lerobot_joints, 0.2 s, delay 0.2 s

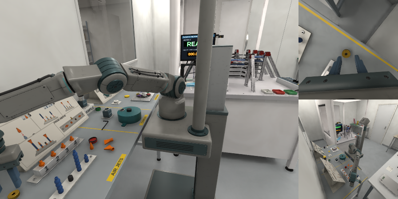R joints -66 67 -37 46 34 75 90, 477 560 40, 0 -1 -100, 76 65 0, 37. Torso joints 512. Base. Camera -36 757 420, 26 -90 -35, -96 -26 -5
{"j1.pos": -66.4, "j2.pos": 66.9, "j3.pos": -36.6, "j4.pos": 45.9, "j5.pos": 34.3, "j6.pos": 75.3, "j7.pos": 89.8, "grip.pos": 33, "t1.pos": 512.4, "forward.pos": 0.0, "left.pos": 0.0, "turn_left.pos": 0.0}

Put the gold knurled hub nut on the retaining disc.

{"j1.pos": -67.6, "j2.pos": 66.9, "j3.pos": -36.3, "j4.pos": 48.7, "j5.pos": 34.4, "j6.pos": 72.8, "j7.pos": 89.6, "grip.pos": 33, "t1.pos": 512.3, "forward.pos": 0.0, "left.pos": 0.0, "turn_left.pos": 0.0}
